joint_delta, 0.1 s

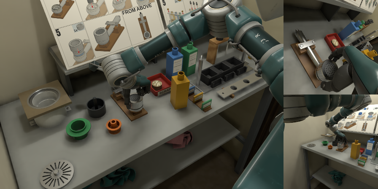R joints 102 30 -122 91 -106 91 -41, 577 -192 73, 0 0 -100, 23 -97 0, 65, tips 15 7 124, 24 87 125, 6 87 126, -10 40 66, -22 39 59. Torso joints 707. Camera 84 276 680, 53 -54 -66, -73 -68 -3

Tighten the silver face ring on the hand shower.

R531573469609369366318499t500500500i500500500m500501500r500500500l500500500
